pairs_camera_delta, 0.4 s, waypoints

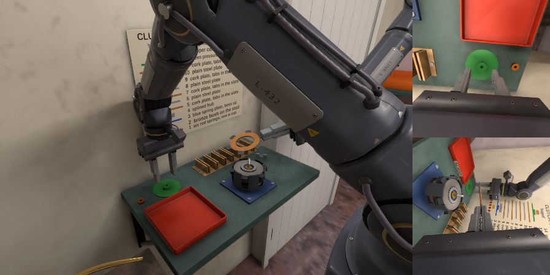R 159 -8 599, -94 33 2, -29 -80 -53, 2. L -115 101 627, 4 90 44, -78 30 -54, 41. Base. Camera 408, -4 -90 -43

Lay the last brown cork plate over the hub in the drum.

R: position x=+15 y=+71 z=+20 rotation rx=-6.5 ry=-2.9 rz=+7.8 grip=-2 | L: position x=+0 y=+0 z=+0 | base forward=+0 left=+0 turn_left=+0.0
